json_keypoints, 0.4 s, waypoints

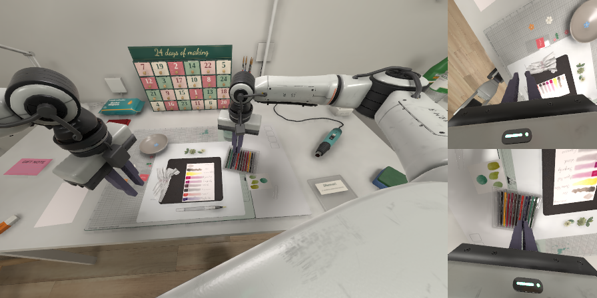R 478 -223 45, 7 -5 -100, 58 82 0, 4. L 404 118 118, 0 0 -100, 81 -59 0, 20. Base. Head -22 49. Camera 142 -30 482, 61 -25 -75, -38 -92 0
{"right": {"points": [468.9, -216.9, 164.1, 470.8, -232.8, 44.5, 484.9, -213.0, 44.6]}, "left": {"points": [404.0, 118.7, 238.0, 420.0, 106.7, 118.1, 387.9, 129.8, 118.0]}, "base": [0.0, 0.0, 0.000], "head": [-0.391, 0.851]}

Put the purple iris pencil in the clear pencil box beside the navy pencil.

{"right": {"points": [468.2, -216.6, 146.6, 465.9, -238.6, 27.0, 488.3, -206.3, 27.1]}, "left": {"points": [403.8, 118.7, 238.1, 419.8, 106.6, 118.2, 387.7, 129.8, 118.1]}, "base": [-0.1, 0.0, 0.000]}
